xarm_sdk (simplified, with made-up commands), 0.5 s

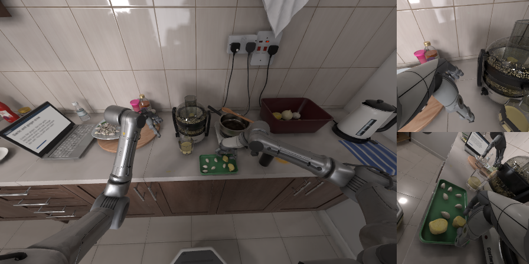R 552 -171 19, 0 0 -100, 35 94 0, 22, tips 15 24 122, 17 78 124, 7 47 80, -11 43 71. L 685 175 133, 8 -50 -86, -99 -15 -1, 101, tips 9 7 134, 25 -110 136, 6 -110 136, -11 -110 132. Base. Head -3 43. Camera 138 -5 600, 73 -4 -68, -5 -100 0
right.set_servo_cartesian([551.8, -171.1, 18.9, 179.8, 0.1, 159.7])
right.set_gripper_position(181)
right.move_thumb(15.3, 24.1, 122.2)
right.move_index(16.9, 77.7, 123.6)
right.move_middle(6.7, 47.0, 80.2)
right.move_ring(-10.8, 43.3, 71.2)
left.set_servo_cartesian([685.2, 175.3, 132.8, -179.6, -30.2, -81.6])
left.set_gripper_position(827)
left.move_thumb(9.2, 7.2, 133.7)
left.move_index(24.7, -109.9, 135.6)
left.move_middle(6.0, -109.7, 135.5)
left.move_ring(-11.2, -110.1, 131.5)
base.move(0.0, 0.0, 0.0)
head.move(-2.9, 42.9)

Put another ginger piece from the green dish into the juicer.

right.set_servo_cartesian([551.1, -170.0, 7.1, 179.8, 0.2, 159.7])
right.set_gripper_position(151)
right.move_thumb(15.8, 27.3, 122.2)
right.move_index(17.4, 74.2, 123.6)
right.move_middle(6.7, 47.0, 79.9)
right.move_ring(-10.8, 43.4, 70.9)
left.set_servo_cartesian([685.5, 175.3, 132.7, -179.6, -30.2, -81.6])
left.set_gripper_position(826)
left.move_thumb(9.5, 8.1, 133.6)
left.move_index(24.6, -109.7, 135.7)
left.move_middle(6.0, -110.4, 135.5)
left.move_ring(-11.2, -110.4, 131.6)
base.move(0.0, 0.2, 0.0)
